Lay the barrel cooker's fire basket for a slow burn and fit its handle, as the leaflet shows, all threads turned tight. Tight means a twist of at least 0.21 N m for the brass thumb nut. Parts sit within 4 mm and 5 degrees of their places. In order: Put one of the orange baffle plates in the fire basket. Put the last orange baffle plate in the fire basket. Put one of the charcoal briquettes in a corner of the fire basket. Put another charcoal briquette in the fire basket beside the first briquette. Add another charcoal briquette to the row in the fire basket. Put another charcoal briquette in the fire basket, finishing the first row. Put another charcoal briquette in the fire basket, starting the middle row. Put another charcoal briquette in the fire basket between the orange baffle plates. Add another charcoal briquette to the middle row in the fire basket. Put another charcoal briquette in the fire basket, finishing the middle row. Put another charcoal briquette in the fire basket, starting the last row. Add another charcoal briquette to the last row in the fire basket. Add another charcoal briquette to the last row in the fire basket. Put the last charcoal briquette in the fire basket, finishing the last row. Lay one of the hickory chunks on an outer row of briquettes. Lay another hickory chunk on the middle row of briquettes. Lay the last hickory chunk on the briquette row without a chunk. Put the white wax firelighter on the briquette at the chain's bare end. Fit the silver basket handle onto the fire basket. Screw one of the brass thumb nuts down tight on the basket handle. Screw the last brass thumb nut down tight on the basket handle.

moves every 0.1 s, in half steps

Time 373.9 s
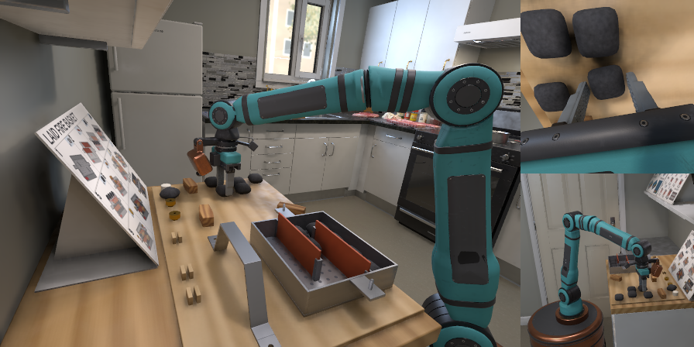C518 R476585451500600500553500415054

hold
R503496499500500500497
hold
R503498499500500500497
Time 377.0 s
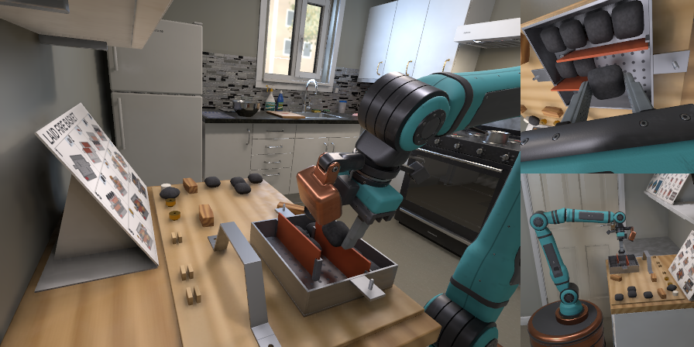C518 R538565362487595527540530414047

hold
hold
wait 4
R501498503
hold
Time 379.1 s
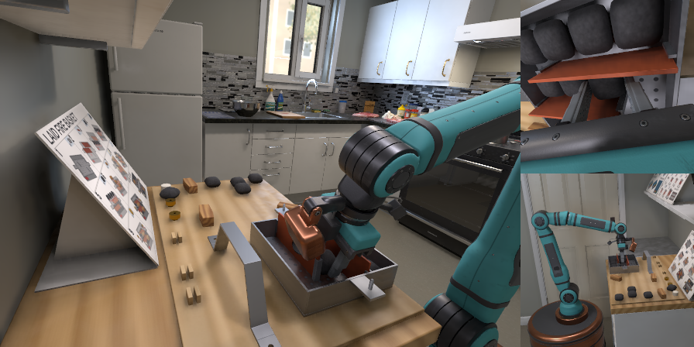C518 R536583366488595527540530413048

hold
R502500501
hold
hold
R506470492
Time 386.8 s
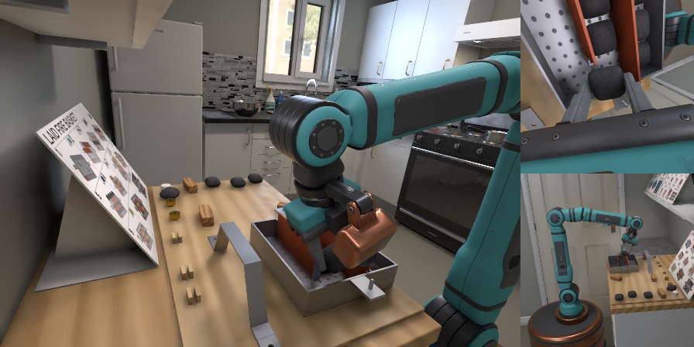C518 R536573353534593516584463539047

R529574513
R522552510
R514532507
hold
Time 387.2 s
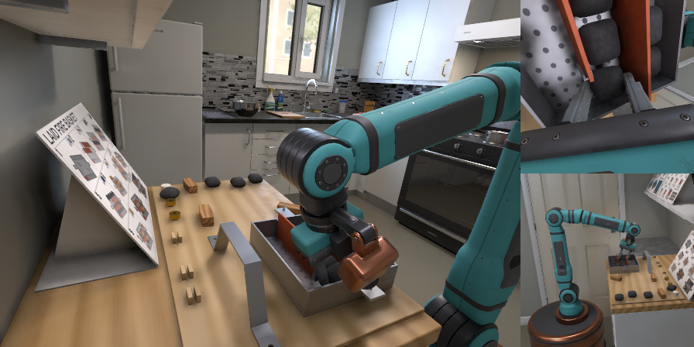C518 R539583355534593516584462540047

R504504502500500500503
hold
R502500501
hold
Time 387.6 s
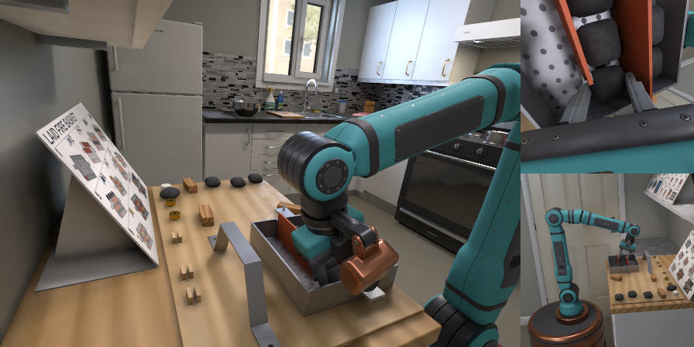C518 R540583355534593516584462540050

hold
hold
R491468496
R477438493
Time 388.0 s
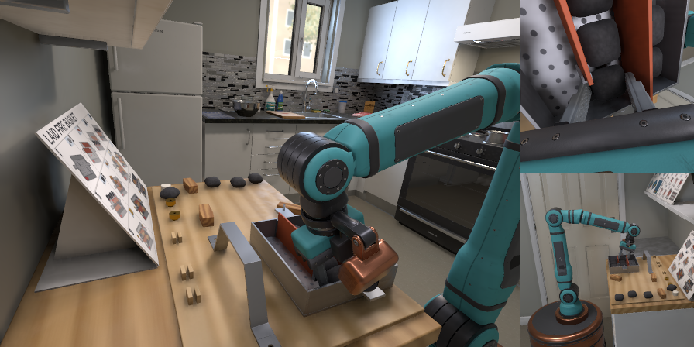C518 R540583355534593516584462540050

R450408503498504504500
R423398521497510505507
R397420555496518509500
R376452588494526513500
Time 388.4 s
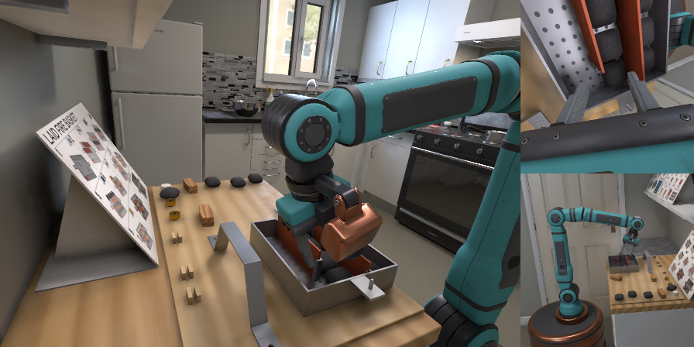C518 R532571356533593514585464538057

R364480613491530516500
R358494627491532518500
R355500632492532518500
R355502633492534519500
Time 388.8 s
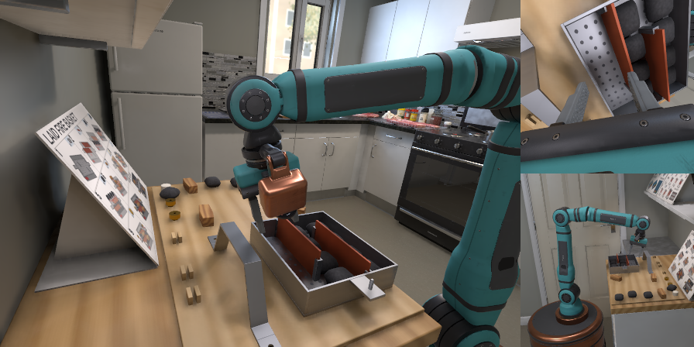C518 R509567373527596504593473525057

R353502633491534518500
R354502634492534519500
R355502635493534519500
R353502634491532519500
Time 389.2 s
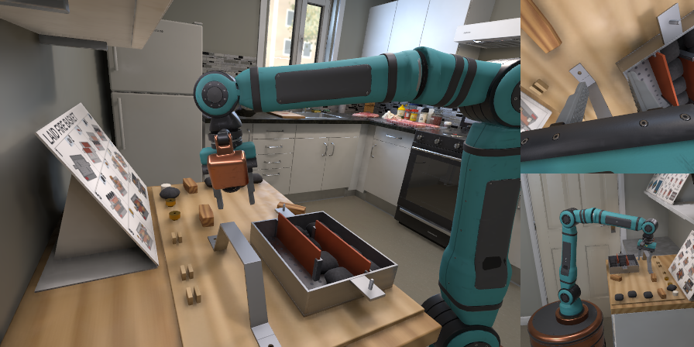C518 R490568390520598496598481511057

R354502634492532519500
R354502633491534520500
R355502635492534520500
R354504633493534518500
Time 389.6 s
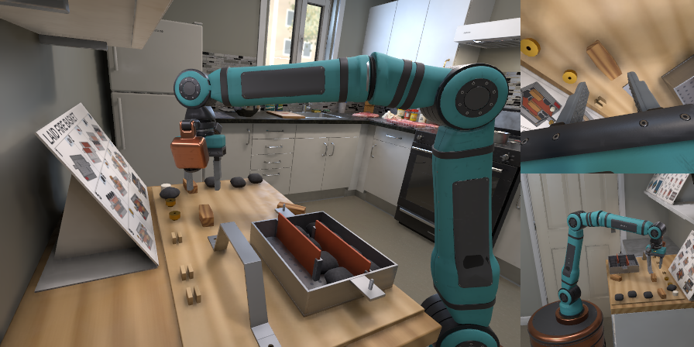C518 R465568412508599488599491492057

R356518632493530517500
R362536625494526515500
R382554608496518513500
R409562587498512509500
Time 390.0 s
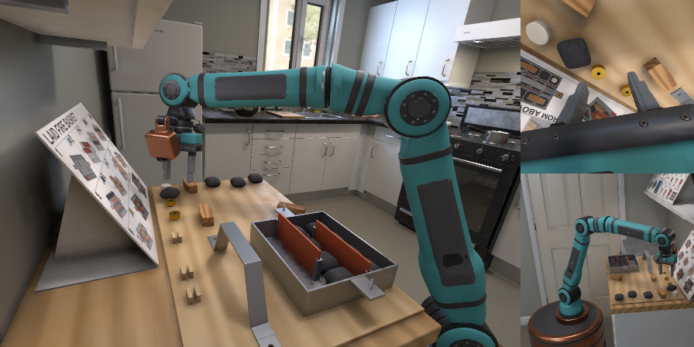C518 R444572431499599483598498479057

R443550556
R470530530
hold
hold
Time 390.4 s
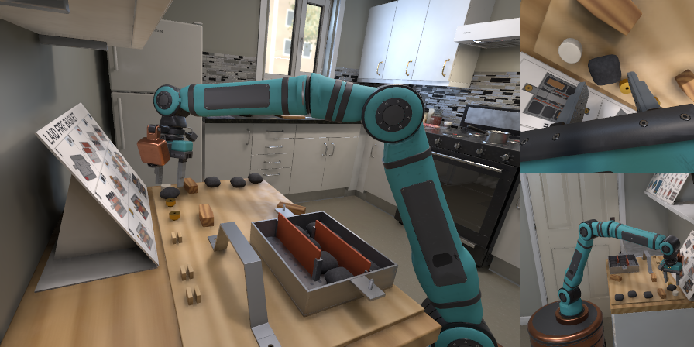C518 R437578438496598483597499476057

hold
hold
R501520496
R502538493500502502497
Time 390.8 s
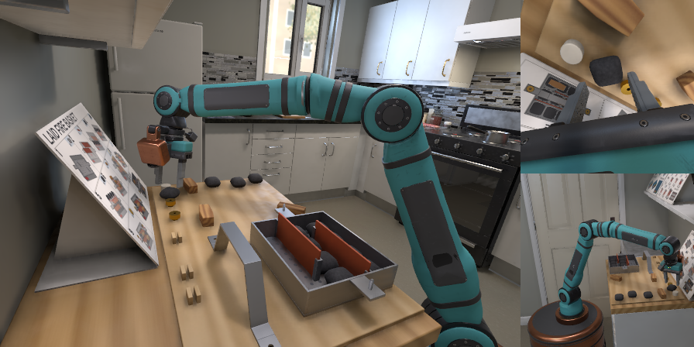C518 R437579438496599483597500476057

R502542491
R502532493
hold
hold
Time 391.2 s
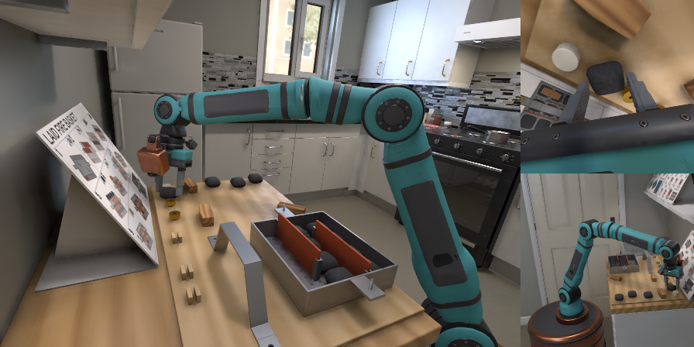C518 R437585437495599483597500475054

R501500498
R501498498500500500497
hold
hold
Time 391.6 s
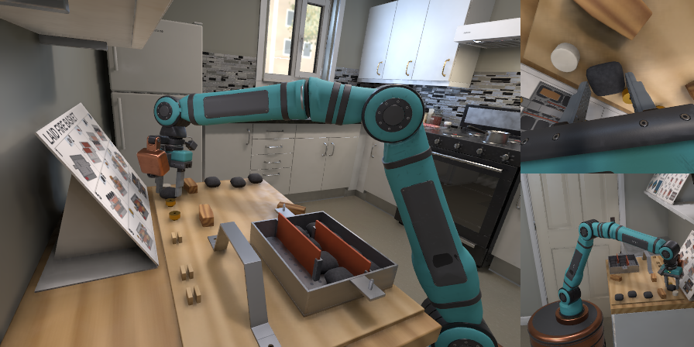C518 R437585437495598483597500475051

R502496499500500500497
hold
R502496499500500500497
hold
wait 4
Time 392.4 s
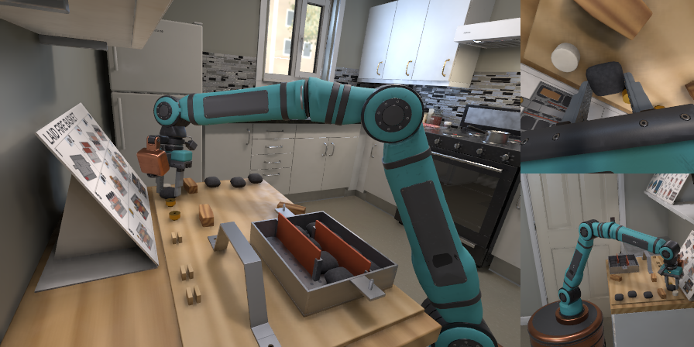C518 R437585437496598483597500475047

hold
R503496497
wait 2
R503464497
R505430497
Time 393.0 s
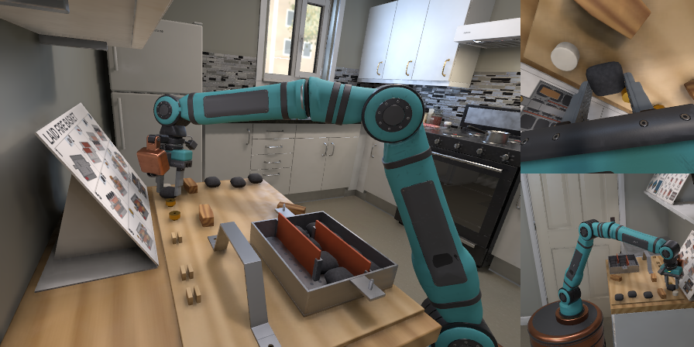C518 R437584437496598483597500475047

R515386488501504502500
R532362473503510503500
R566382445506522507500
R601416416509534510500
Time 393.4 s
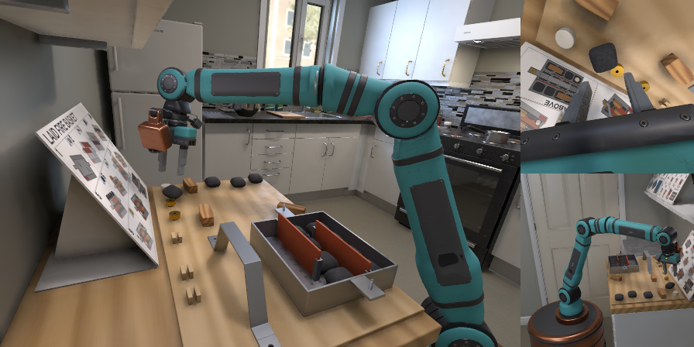C518 R440568434494599484596502471048

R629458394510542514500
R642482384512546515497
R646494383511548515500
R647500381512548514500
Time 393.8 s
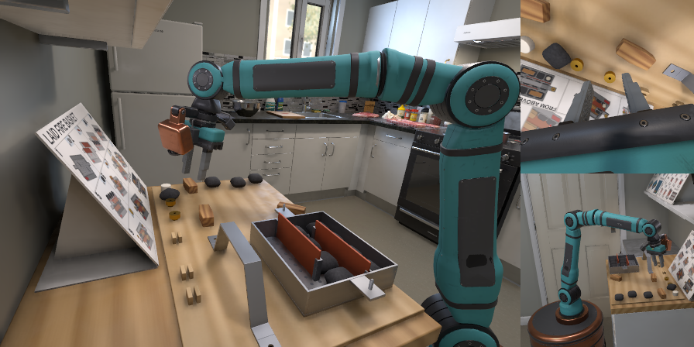C518 R462563416483598494585511448042

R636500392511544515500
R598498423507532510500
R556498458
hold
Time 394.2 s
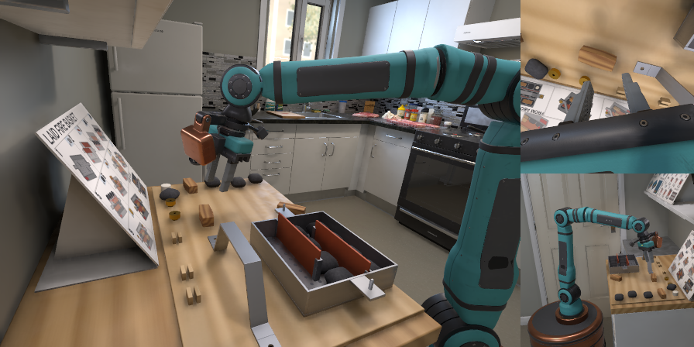C518 R476563405477597501574518435042

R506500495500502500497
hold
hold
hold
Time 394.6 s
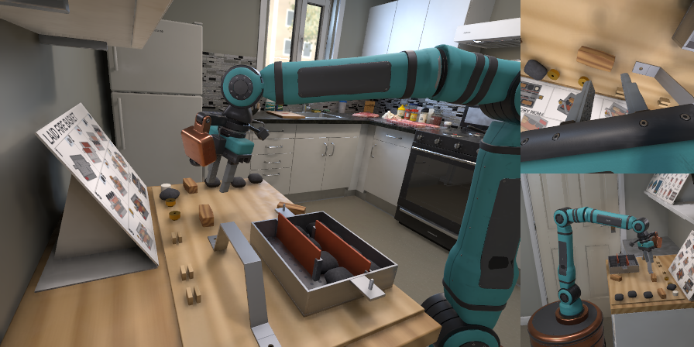C518 R477563404478597501574518435039

R482506516499492499500
R458514534496484496518
R425528560493472492500
R400538580491462489500
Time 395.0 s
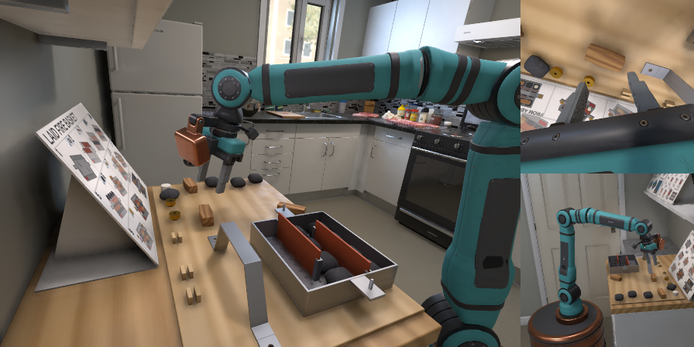C518 R470566409480598498580515441057

R384544592490454487500
R377548600491452487500
R376548604490450487500
R380546602491452487500
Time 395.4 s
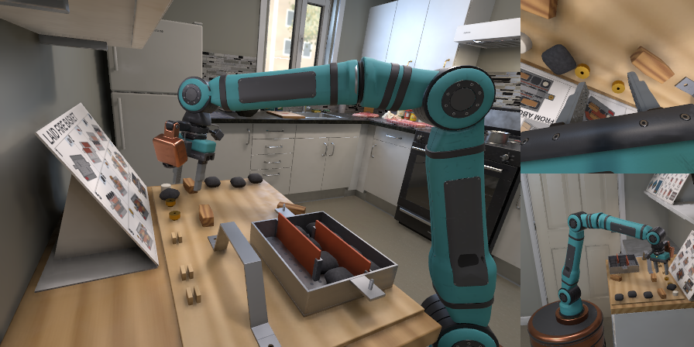C518 R454572422488599490591507459057

R393542589491458489500
R412534573492466490500
R443522547494476495500
hold
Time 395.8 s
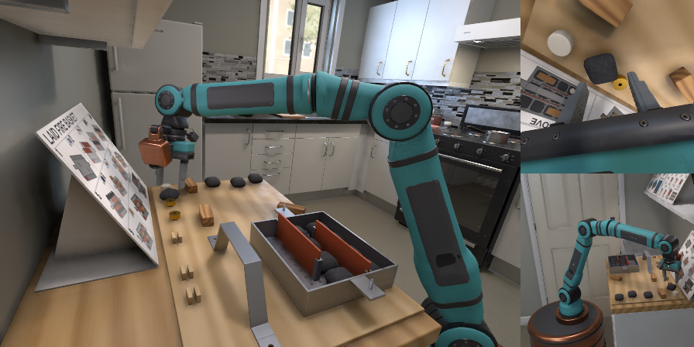C518 R438578435496598483598500479057

R490502508500494500500
hold
hold
hold
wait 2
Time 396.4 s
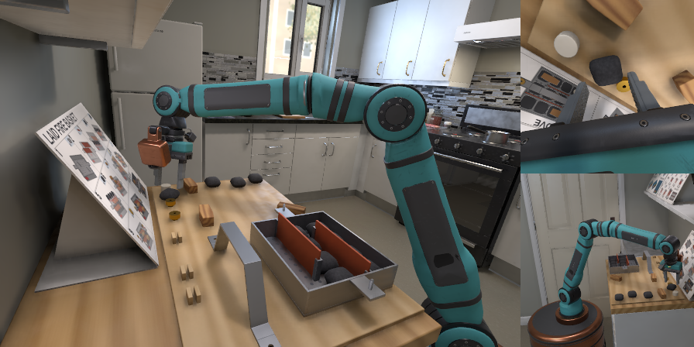C518 R438579436496598483598500481057

R503518495
R502538491
R502542491
R500532492
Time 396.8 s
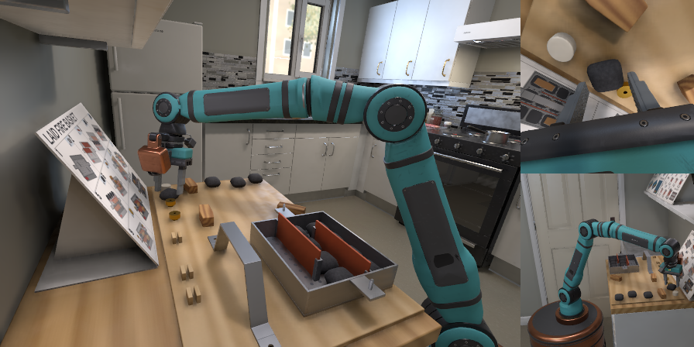C518 R437584435497598483598500481057

R501514496
hold
hold
R502498498500500500495
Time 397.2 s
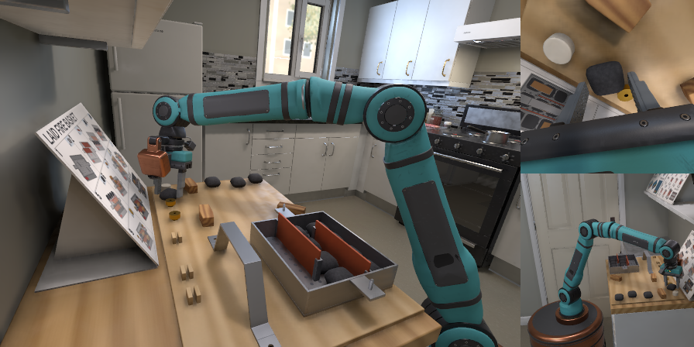C518 R437585435496598483598500481057

hold
R502498498500500500495
hold
R502496500500500500495
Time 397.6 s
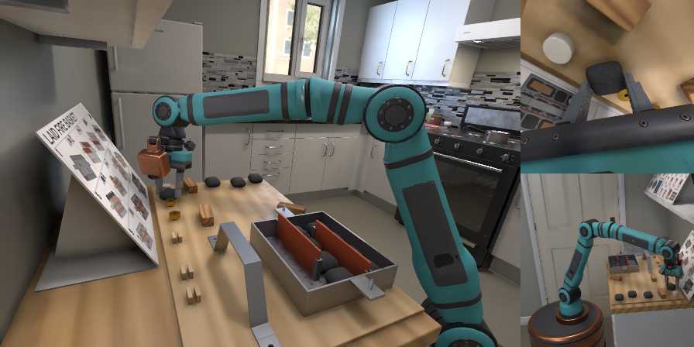C518 R437585435497598483598500481048

hold
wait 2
R504466499
R505432497
R516388489502504502500
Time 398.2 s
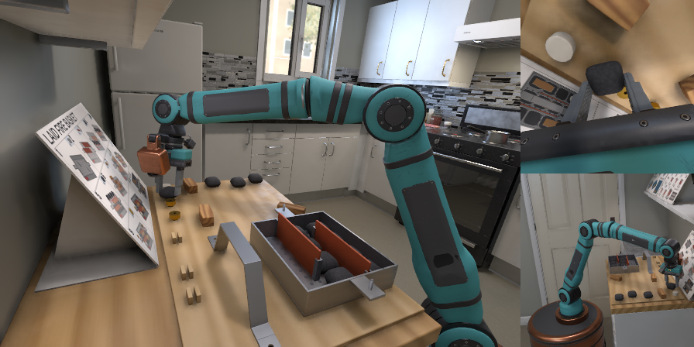C518 R437582435497598483598500481047

R532364475503510504500
R565382446506522507500
R599416419508536510500
R626458400512544514500
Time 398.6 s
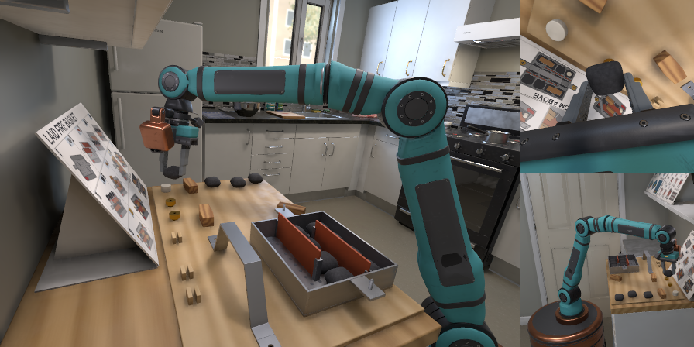C518 R442566431494599485597502475047

R641480390511550516500
R644492386512550515500
R647498386511552515500
R648500385510552515500
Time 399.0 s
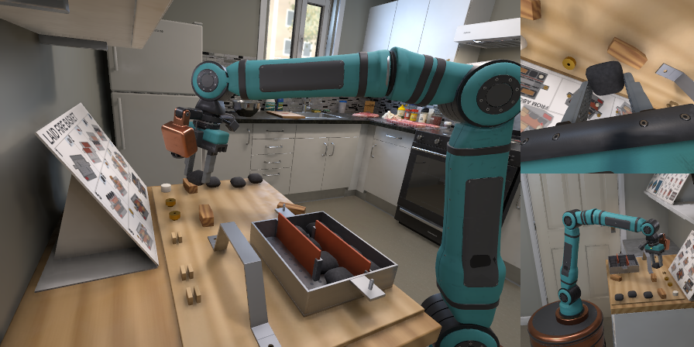C518 R465563412483598495585512449047

R649500387512552516500
R649500385512552516500
R650500386511552517500
R648500387509552516500
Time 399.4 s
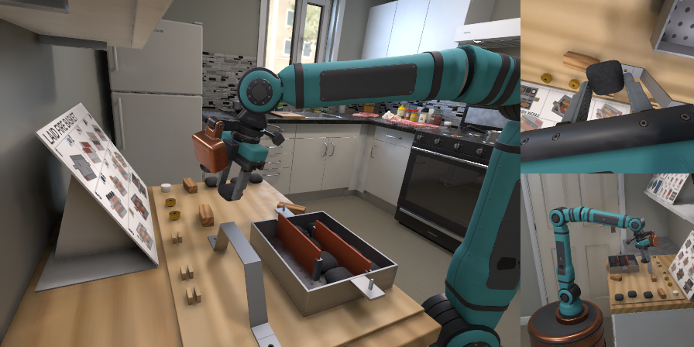C518 R484563397476597506569522431047

R646500390510552515500
R629502404508546512500
R606506423508536510500
R570506451503524507500
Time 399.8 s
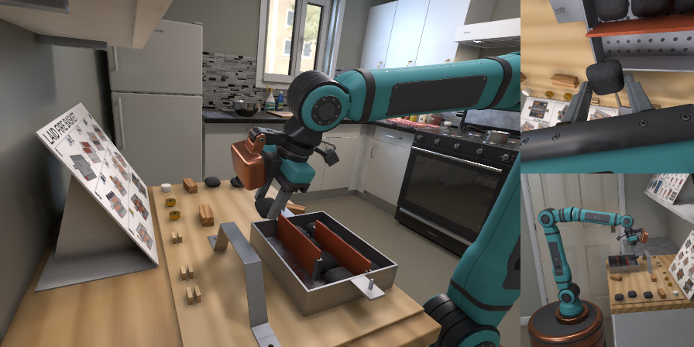C518 R507564380471594519545531417047

hold
hold
R506498496500502500500
hold
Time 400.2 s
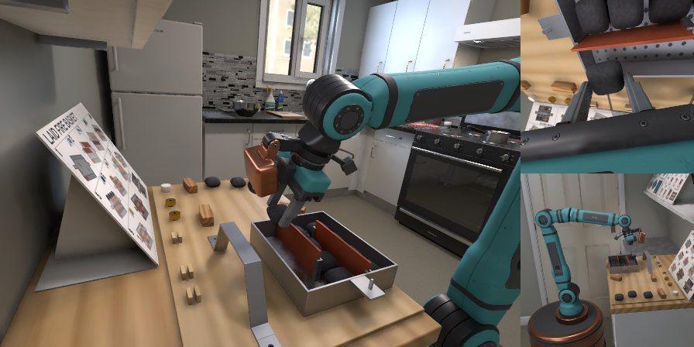C518 R511565377471593521540532414047

hold
R499516506
R496536514
R493564521
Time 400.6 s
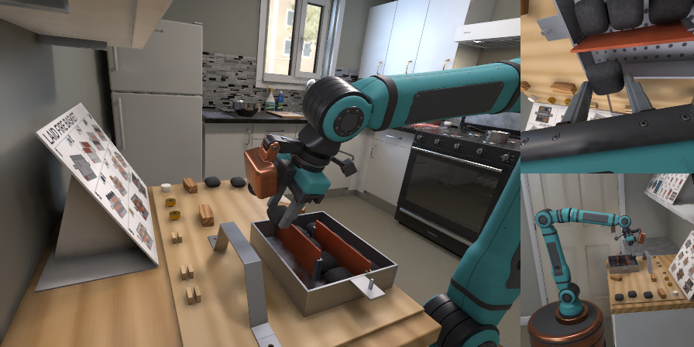C518 R511566377471593522540532414047

R490578526
R492580527
R493572525
R496552518
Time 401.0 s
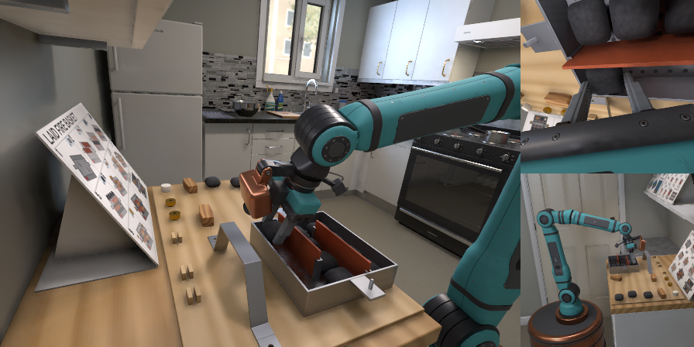C518 R510578381471593522540532414047

R497532512
hold
hold
hold
